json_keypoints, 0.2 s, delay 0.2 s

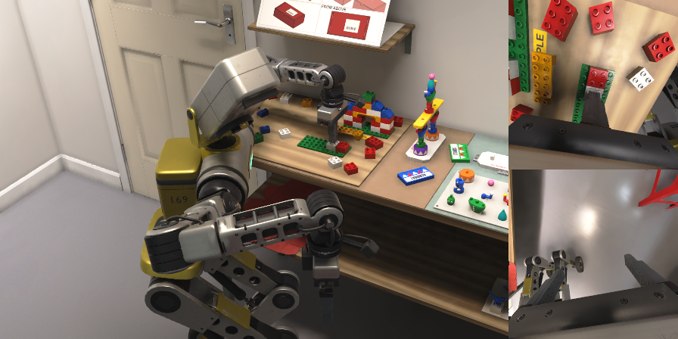R 291 -447 158, 0 0 -100, 0 -100 0, 110. L 332 333 50, 0 0 -100, -49 -87 0, 0. Base. Camera 278 -1372 1074, -10 83 -55, 99 7 -8
{"right": {"points": [290.7, -447.6, 277.9, 290.7, -382.5, 157.9, 290.8, -512.5, 157.8]}, "left": {"points": [331.4, 332.5, 169.7, 326.7, 323.8, 49.7, 336.4, 341.3, 49.8]}, "base": [0.0, 0.0, 0.000]}

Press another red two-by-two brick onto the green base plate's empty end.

{"right": {"points": [291.1, -447.3, 278.8, 291.1, -382.2, 158.8, 291.1, -512.2, 158.8]}, "left": {"points": [331.6, 332.6, 175.7, 326.5, 323.6, 55.7, 336.6, 341.6, 55.7]}}
